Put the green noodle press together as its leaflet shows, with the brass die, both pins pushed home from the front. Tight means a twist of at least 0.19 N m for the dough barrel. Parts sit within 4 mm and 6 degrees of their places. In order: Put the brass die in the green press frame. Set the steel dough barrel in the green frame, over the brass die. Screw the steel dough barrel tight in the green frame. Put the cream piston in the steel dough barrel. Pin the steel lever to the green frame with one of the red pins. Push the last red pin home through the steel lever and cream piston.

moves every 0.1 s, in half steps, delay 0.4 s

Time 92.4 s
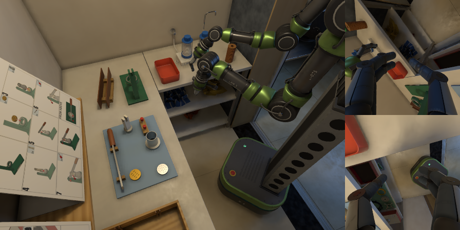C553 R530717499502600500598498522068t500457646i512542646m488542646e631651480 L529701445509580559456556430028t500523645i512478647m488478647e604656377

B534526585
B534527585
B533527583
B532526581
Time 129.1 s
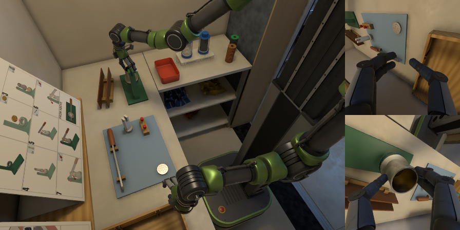C553 R433707492526593473565462434054t500461645i512532647m488532646e507631458 L494701315463580546522556420028t500523645i512478647m488478647e594656324

R513496500500642500500
R514496498499644497500
R515496496499646497500
R513496495498646499500
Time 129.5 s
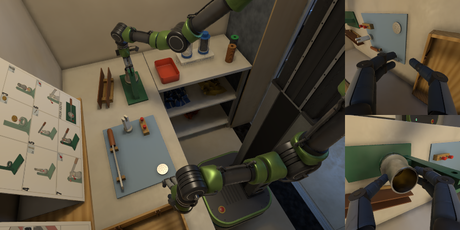C553 R433707492507593463519463409053t500462645i512531646m488531646e510634458 L494701315463580546522556420028t500523645i512478647m488478647e594656324

R514496494498646499500
R513496491498644499500
R513496491498632499500
R512496490498618499500
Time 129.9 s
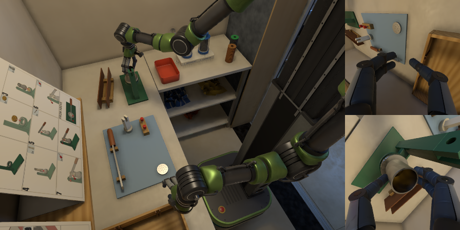C553 R434707492478593469449463422052t500462645i512531646m488532647e514637456 L494701315463580546522556420028t500523645i512478647m488478647e595656324

R511496492498590499500
R511496492498564499500
R510496494497536501500t500519496i500482496m500482495
R510496494497518501500
